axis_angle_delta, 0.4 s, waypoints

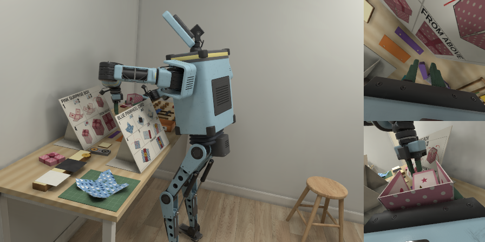R 467 58 156, 21 97 -14, 98 -21 -1, 79. L 460 203 130, -7 -4 -100, 76 -65 -3, 30. Base. Camera -789 1577 727, 46 -83 -32, -85 -52 11

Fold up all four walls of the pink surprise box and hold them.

right position: 0.0 0.1 0.0; rotation: -0.97 -0.18 -0.13 0.1; gripper: 7.7
left position: 0.0 0.1 0.0; rotation: -0.99 0.02 -0.14 0.1
base: -1.4 6.0 4.2
